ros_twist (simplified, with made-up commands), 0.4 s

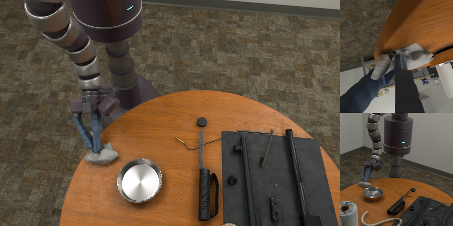R 463 -370 21, 67 -45 -59, 63 77 13, 2. Camera 908 -386 873, -40 33 -86, 62 78 1

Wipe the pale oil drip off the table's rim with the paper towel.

twist: {linear: {x: 0.092, y: -0.025, z: 0.001}, angular: {x: -0.02, y: -0.02, z: 0.06}}
gripper: {position: 0.000}
